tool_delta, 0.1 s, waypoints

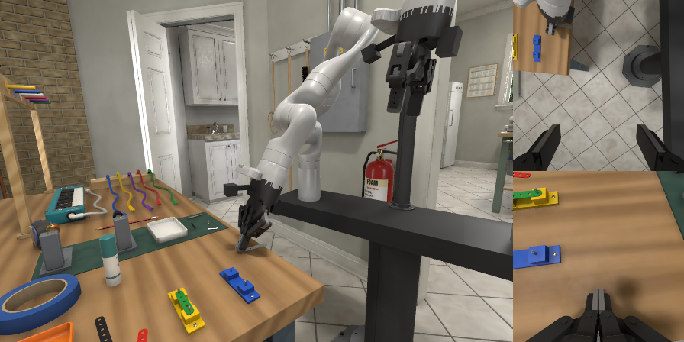R -40 262 523, -42 88 -22, -46 1 89, 0. L 266 -18 449, -12 99 4, 76 7 65, 85. Camera 1070, -1 19 98, 100 4 0

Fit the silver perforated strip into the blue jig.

R499500490500499497500 L500500500
